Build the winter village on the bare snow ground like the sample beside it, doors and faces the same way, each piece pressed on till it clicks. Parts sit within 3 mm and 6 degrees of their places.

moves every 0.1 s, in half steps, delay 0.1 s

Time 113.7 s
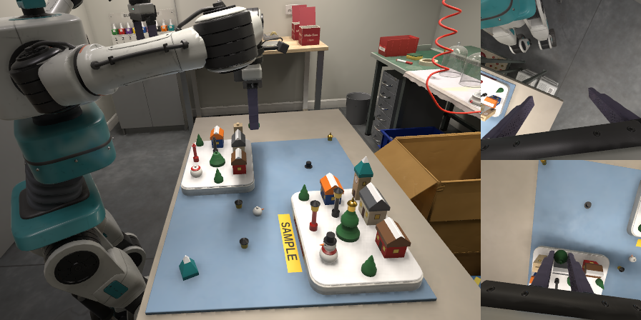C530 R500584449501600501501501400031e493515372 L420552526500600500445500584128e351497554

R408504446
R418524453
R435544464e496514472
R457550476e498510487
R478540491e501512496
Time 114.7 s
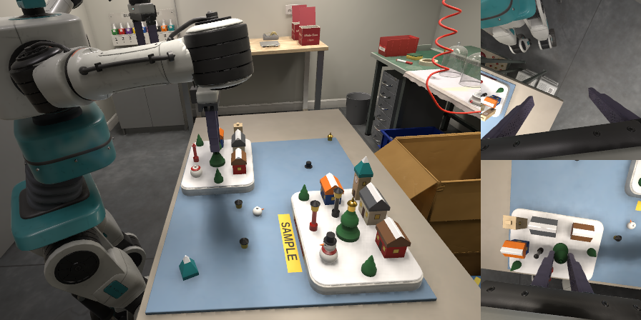C530 R477594436500600500501500400031e492518363 L420552526500600500445500584128e351497554

hold
R500504500
R500510500
R500512500
R500512500
R500512500
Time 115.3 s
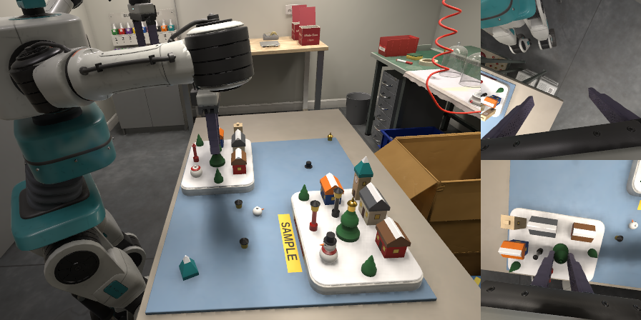C530 R477596436500600500501500400031e492519363 L420552526500600500445500584128e351497554

R500512500
R500512500
R500512500
R500516500
R500520500
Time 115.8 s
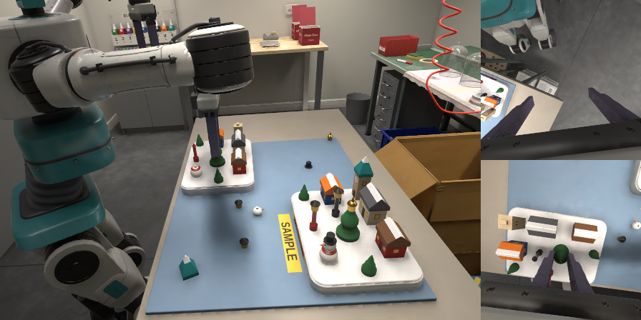C530 R477598436500600500501500400031e492520363 L419552526500600500445500584128e351497554

hold
hold
R499510499
R499502499500500503510
R499500499
R500500500500500500500
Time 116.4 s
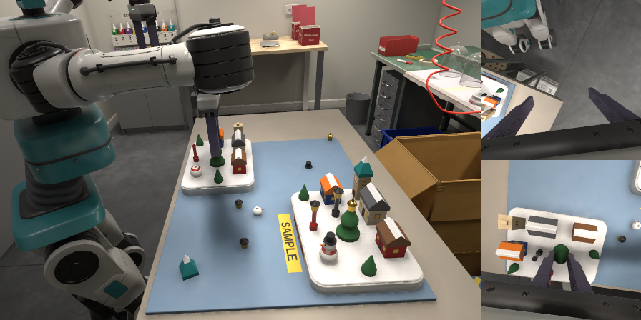C530 R477598436500600500501500400031e492520363 L420552526500600500445500584128e351497554

hold
hold
R500500500
R500496500
R500478500
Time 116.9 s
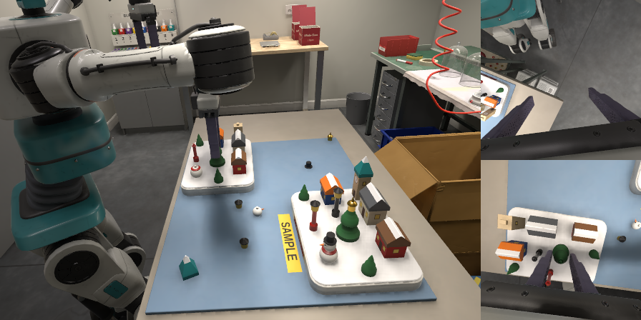C530 R477597436500600500501500400041e492520363 L420552526500600500445500584128e351497554

R501456499
R507440487
R515436470500498500493
R528458444500496500500
R541482421e466506416
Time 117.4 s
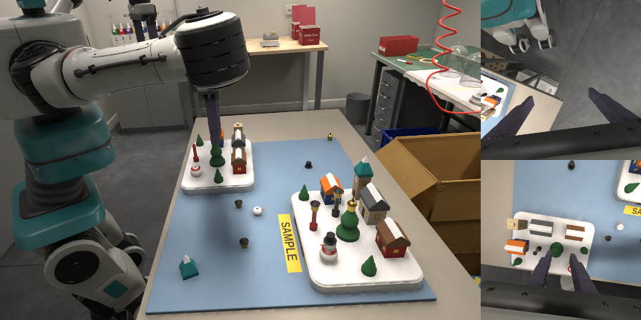C530 R481584429500600500502500400041e489517354 L420552527500600500445500584128e351497554

R547496412500496500500e458512411
R545500411
R545502414497496500500
R547504412497494500500
R544518415
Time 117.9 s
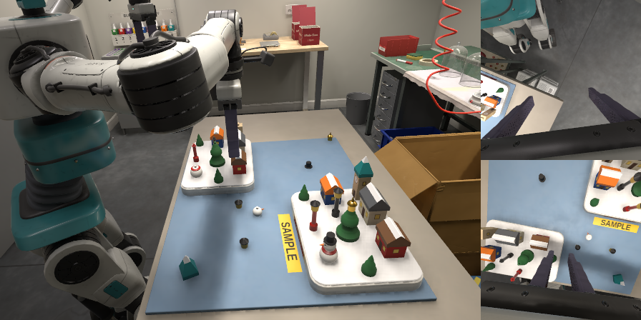C530 R494584405499600500506500400034e476522332 L420552526500600500445500584128e351497554

R543532419499496499500
R536550432499496499500
R527564448500496500500
R516566468500496500500
R509558484
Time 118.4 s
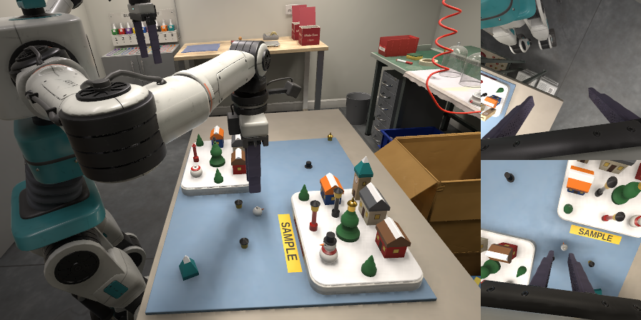C530 R502598388499600501510501401034e466528322 L420552526500600500445500584128e351497554

R504544493499498499500
R501528499
R500514500
hold
R500500500
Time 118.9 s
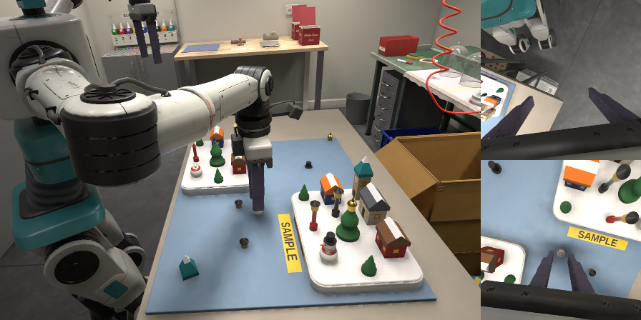C530 R503605387500600500511500401034e466529322 L420552526500600500445500584128e351497554

hold
R500502500
R500516500
R500532500500502500500
R501536501
R501528499500500500466
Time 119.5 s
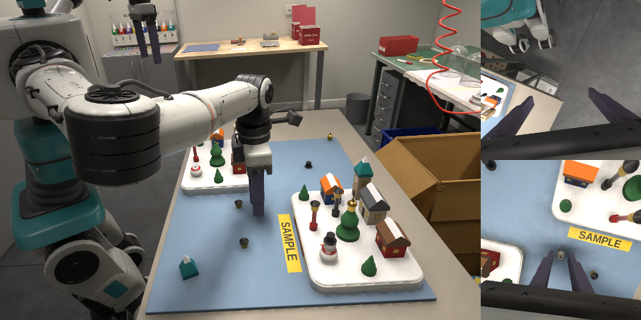C530 R503610388500600500510500401034e467529323 L420552526500600500445500584128e351497554

R500516497
R500504500
hold
R499498501501498499500
R499484501501488499500
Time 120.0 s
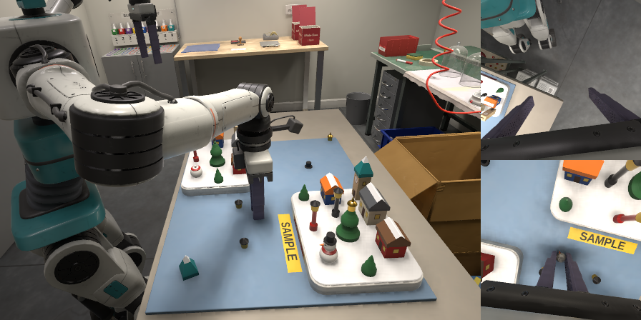C530 R503612387500600500511500401019e467529323 L420552526500600500445500584128e351497554

R500470500500474500500
R497458503500456500500
R493450507500440500500
R485448513499434501500
R481450518499434501500
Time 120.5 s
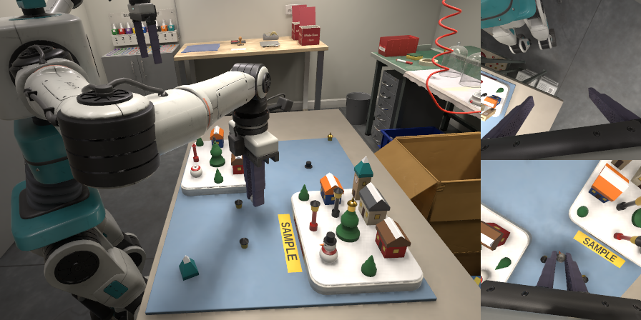C530 R501600389500600500553500415019e466529322 L420552526500600500445500584128e351497554

R474456525500432500500
R468464528500432500500
R464472532499434501500
R461480535499434501500e519486518
R460488537501434501500e516486518
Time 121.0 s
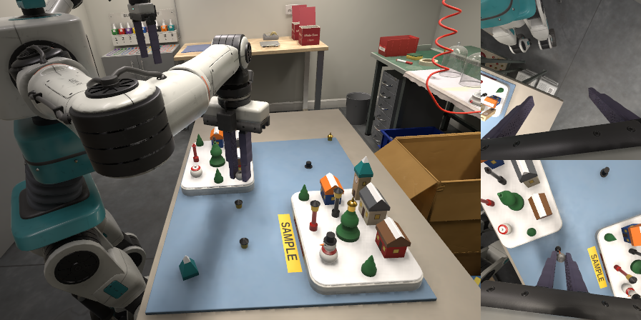C530 R492591397500600499593500464019e470526326 L420552526500600500445500584128e351496554

R459494538501434501500e519490521
R456498538500434500500e523492525
R457498540500434500500e526490530
R459500538501432501500e525488532
R457502537501432501500e525488535
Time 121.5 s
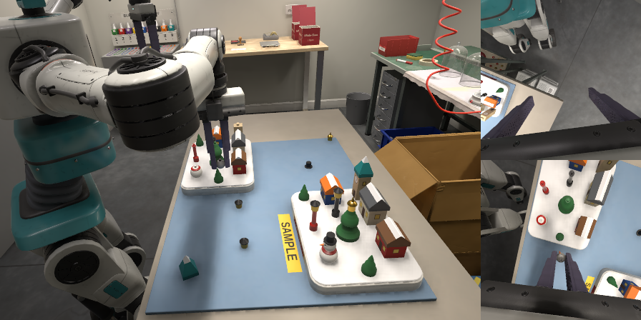C530 R481590408500600500596500528019e477523333 L420552526500600500445500584128e351497554

R457502537500434500500e528488537
R456504538500434500500e530490542
R457506540500434503500e530490547
R460510537500436503500e527490547
R466514531501442501500
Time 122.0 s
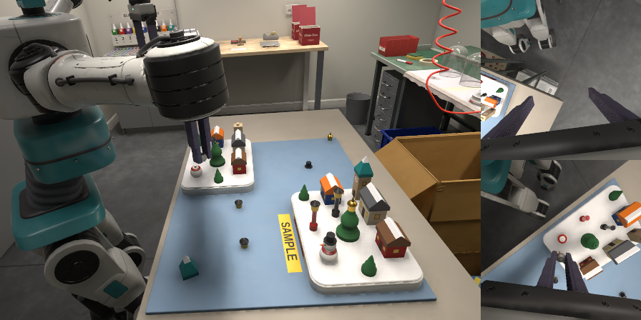C530 R470591417500600499565500576019e483521342 L420552526500600500445500584128e351497554

R473516526501450501500
R482516516500466500500
R493514507500480500500
R497508503500488500500
R500504500
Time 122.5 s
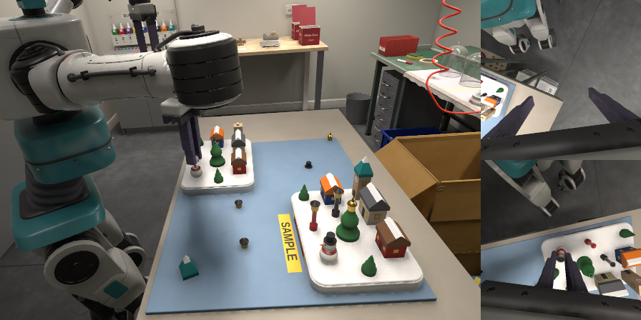C530 R464595422500600499534501594019e488521351 L420552526500600500445500584128e351497554

hold
hold
hold
R501506501500498500500
R500512503
R499514501
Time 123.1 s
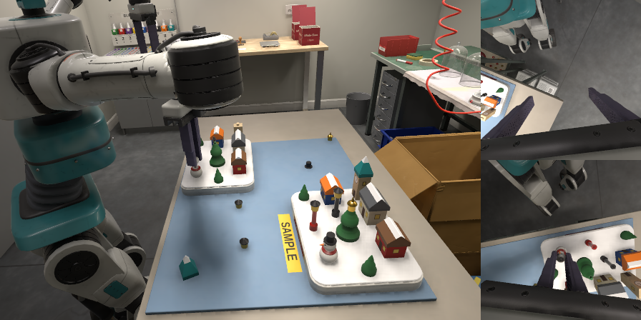C530 R465597422500600500533500594019e488521351 L420552526500600500445500584128e351497554

R500514500
R500514500
R500516500
R500518500
R500518500
